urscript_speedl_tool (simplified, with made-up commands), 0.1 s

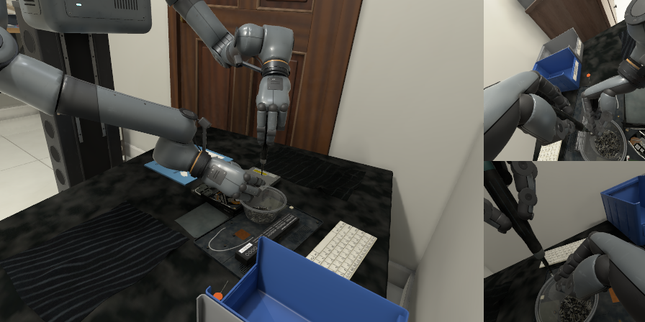R 66 357 612, 72 50 48, 55 -1 -83, 0, tips 15 39 124, 24 49 124, 6 44 74, -13 40 66. L 69 238 620, 4 100 -1, 4 1 100, 8, tips 16 -34 123, 25 -58 124, 6 -59 124, -14 -43 56. Base. Camera 960, 3 44 90, 100 -7 0

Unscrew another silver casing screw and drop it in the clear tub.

right: speedl(in_tool([0.000, 0.000, 0.000, 0.00, 0.00, 0.00]), a=5)
right: rq_move(255)
right: set_thumb([0.000, 0.000, 0.000])
right: set_index([-0.001, 0.013, 0.003])
right: set_middle([0.000, 0.000, 0.000])
right: set_ring([0.000, 0.000, 0.000])
left: speedl(in_tool([0.000, 0.000, 0.000, 0.00, 0.00, 0.00]), a=5)
left: rq_move(255)
left: set_thumb([0.000, 0.000, 0.000])
left: set_index([0.000, 0.000, 0.000])
left: set_middle([0.000, 0.000, 0.000])
left: set_ring([0.000, 0.000, 0.000])
set_base([0.000, 0.000, 0.00])
